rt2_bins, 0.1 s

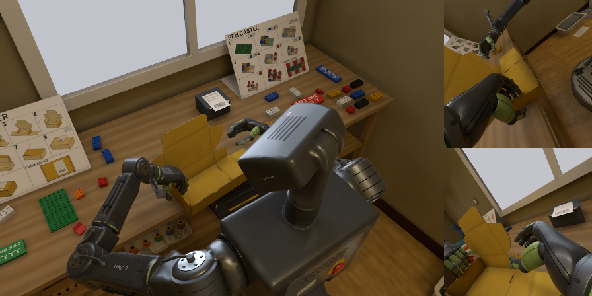R 558 -226 109, 1 96 -26, 97 6 24, 35, tips 15 22 124, 21 72 126, 4 72 125, -13 72 122, -27 74 109. L 466 79 87, -1 0 -100, -7 100 1, 32, tips 15 -24 124, 21 -70 125, 4 -70 125, -13 -71 122, -27 -72 109. Base. Camera -212 334 1082, 57 -37 -73, -55 -84 0

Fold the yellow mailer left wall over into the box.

0 128 128 128 128 128 128 162 128 128 128 128 128 128 128 128 128 128 128 128 128 128 128 128 128 126 128 128 128 170 128 128 128 128 128 128 128 128 128 128 128 128 128 128 128 128 128 128
